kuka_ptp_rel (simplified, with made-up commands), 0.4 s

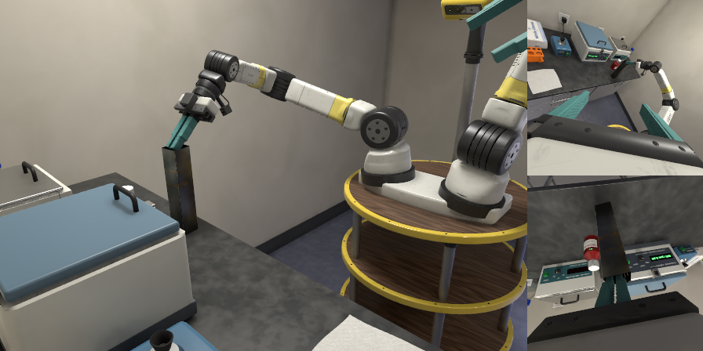R joints 78 66 106 98 94 -59 -161, 702 -386 241, 73 10 -68, -13 99 1, 7. L joints -3 -24 -27 101 37 90 127, 368 206 496, 42 -72 -55, -62 -67 41, 110. Camera 1225 508 556, -63 -68 -37, -72 69 -3

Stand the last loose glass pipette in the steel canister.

R: PTP_REL {A1 0.06, A2 -1.04, A3 1.06, A4 -0.83, A5 1.44, A6 -0.95, A7 -0.59}
R: GRIP(8.4)
